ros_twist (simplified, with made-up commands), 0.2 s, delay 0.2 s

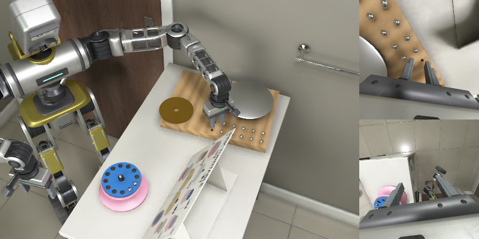R 443 -210 173, 0 0 -100, -74 -68 0, 82. L 474 479 85, 0 -1 -100, -10 -100 0, 28. Base. Camera 1226 -179 1307, -53 34 -77, 55 84 -1

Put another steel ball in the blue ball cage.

right_twist: {linear: {x: 0.000, y: 0.000, z: 0.000}, angular: {x: 0.00, y: 0.00, z: 0.00}}
right_gripper: {position: 0.082}
left_twist: {linear: {x: -0.007, y: 0.045, z: -0.003}, angular: {x: 0.02, y: 0.00, z: 0.06}}
left_gripper: {position: 0.028}
cmd_vel: {linear: {x: 0.000, y: 0.000}, angular: {z: 0.00}}
